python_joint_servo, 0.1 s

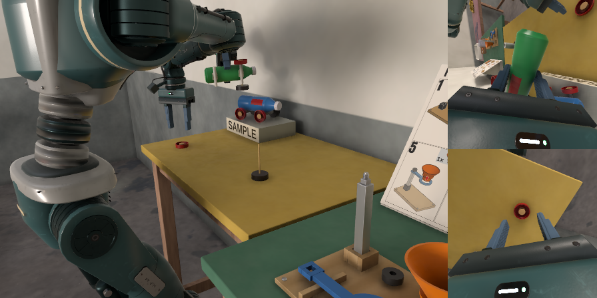R joints 84 -20 -104 67 -91 77 -110, 358 188 74, 0 0 -100, -32 95 0, 60. L joints 82 27 -81 46 135 -102 -10, 529 137 223, -45 -68 -58, 32 48 -82, 48. Torso joints 414. Base. Camera -246 -793 353, 59 74 -31, 77 -64 -6
right.servo_j([1.458, -0.355, -1.819, 1.175, -1.586, 1.339, -1.928])
right.gripper.move(0.060)
left.servo_j([1.435, 0.474, -1.422, 0.798, 2.356, -1.780, -0.180])
left.gripper.move(0.048)
torso.move(0.414)
base.move(0.000, 0.000, 0.000)

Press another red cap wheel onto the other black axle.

right.servo_j([1.431, -0.361, -1.840, 1.152, -1.600, 1.319, -1.939])
left.gripper.move(0.047)
